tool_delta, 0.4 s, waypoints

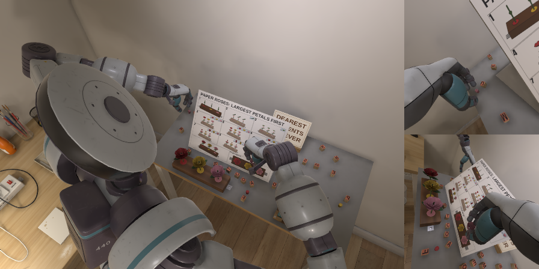R 131 1033 573, 0 100 3, -34 -3 94, 22, tips 21 37 153, 33 80 154, 9 78 154. L -179 1102 936, 0 100 -1, -66 0 -76, 27, tips 22 -35 153, 34 -82 155, 9 -82 154. Base. Camera 1200, -6 82 57, 100 8 0

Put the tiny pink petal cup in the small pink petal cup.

R585528504499502450499t500500500i500499500m500499501 L493463537501499477499t500500500i500500500 B500500500
